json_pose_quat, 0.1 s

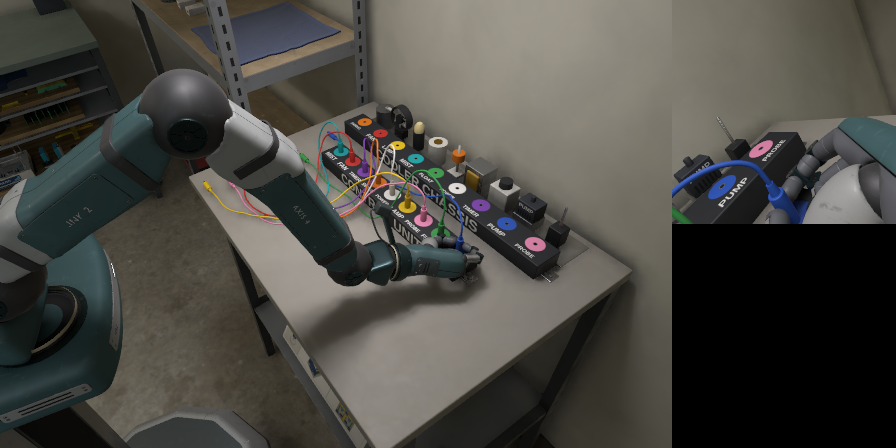R 748 -57 896, 79 49 -38, 52 -86 -3, 3, tips 19 34 105, 19 60 108, 6 45 63. Base. Camera 349 -540 1537, 23 69 -69, 92 -38 -8
{"arm": {"position": [0.748, -0.057, 0.896], "rotation": [0.160, -0.801, -0.215, -0.535], "gripper": 0.003, "thumb": [0.019, 0.034, 0.105], "index": [0.019, 0.060, 0.108], "middle": [0.006, 0.045, 0.063]}, "base": [0.000, 0.000, 0.000]}

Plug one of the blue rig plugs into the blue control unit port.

{"arm": {"position": [0.749, -0.056, 0.895], "rotation": [0.161, -0.801, -0.214, -0.535], "gripper": 0.012, "thumb": [0.018, 0.028, 0.106], "index": [0.018, 0.067, 0.108], "middle": [0.006, 0.044, 0.067]}}
